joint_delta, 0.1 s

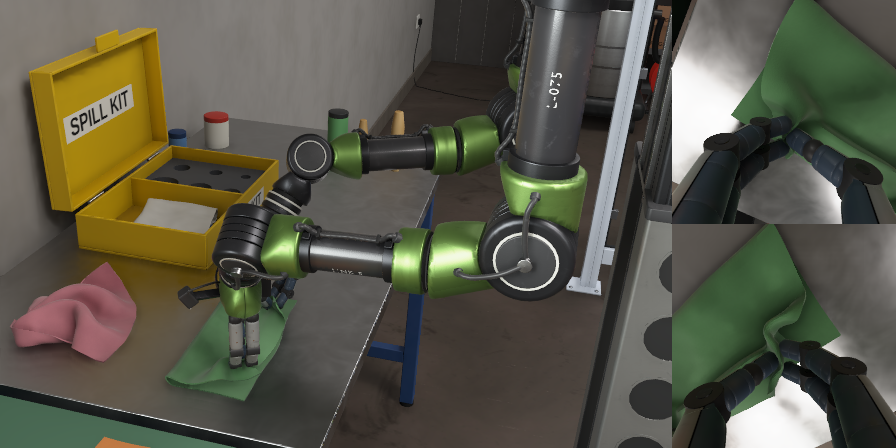R joints -21 -2 89 29 -56 132, 454 -28 36, 0 0 -100, -51 -86 0, 0, tips 0 -13 146, 12 4 146, -12 3 147. L joints -2 -8 94 37 -67 113, 441 146 35, 0 -1 -100, 50 -87 0, 0, tips 0 11 144, 12 -2 146, -12 -1 145. Torso joints 775. Base. Camera 77 1050 713, 22 -87 -43, -96 -27 4

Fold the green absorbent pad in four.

R503518461508519485500t500527485i500481490m500478488 L497517464504518490500t500477488i500517491m500516491 B500500500
